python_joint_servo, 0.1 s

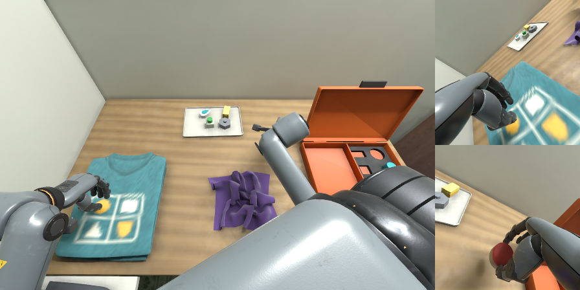R joints -23 15 3 127 -13 -79 51, 394 -431 90, 4 -3 -100, 62 -78 5, 28, tips 16 15 123, 26 74 125, 6 45 64, -13 42 57. L joints -6 35 -19 136 32 -77 4, 437 165 127, -2 1 -100, -81 58 2, 14, tips 17 -31 124, 25 -62 125, 6 -62 125, -14 -63 121. Torso joints 710. Base. Camera 114 -35 655, 52 -28 -81, -47 -88 0
right.servo_j([-0.394, 0.266, 0.054, 2.224, -0.234, -1.386, 0.896])
right.gripper.move(0.028)
right.move_thumb(0.016, 0.015, 0.123)
right.move_index(0.026, 0.074, 0.125)
right.move_middle(0.006, 0.045, 0.064)
right.move_ring(-0.013, 0.042, 0.057)
left.servo_j([-0.102, 0.614, -0.339, 2.380, 0.550, -1.352, 0.066])
left.gripper.move(0.014)
left.move_thumb(0.017, -0.031, 0.124)
left.move_index(0.025, -0.062, 0.125)
left.move_middle(0.006, -0.062, 0.125)
left.move_ring(-0.014, -0.063, 0.121)
torso.move(0.710)
base.move(0.000, 0.000, 0.000)

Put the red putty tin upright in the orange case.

right.servo_j([-0.513, 0.241, 0.148, 2.274, -0.203, -1.328, 0.894])
right.gripper.move(0.013)
right.move_thumb(0.018, 0.028, 0.122)
right.move_index(0.025, 0.062, 0.122)
right.move_middle(0.006, 0.044, 0.064)
right.move_ring(-0.013, 0.041, 0.057)
left.servo_j([-0.102, 0.614, -0.339, 2.381, 0.549, -1.352, 0.066])
left.move_index(0.025, -0.062, 0.124)
left.move_middle(0.006, -0.061, 0.124)
